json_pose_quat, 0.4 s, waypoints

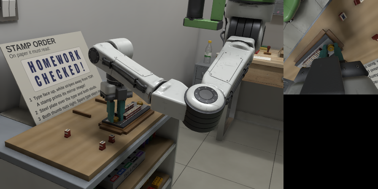R 653 248 62, 0 0 -100, 54 84 0, 24. Base. Camera 184 1010 487, 42 -84 -35, -88 -47 7
{"arm": {"position": [0.653, 0.248, 0.062], "rotation": [0.000, 0.284, 0.959, 0.000], "gripper": 0.024}, "base": [0.000, 0.000, 0.000]}

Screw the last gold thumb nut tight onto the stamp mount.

{"arm": {"rotation": [0.000, 0.281, 0.960, 0.000], "gripper": 0.012}}
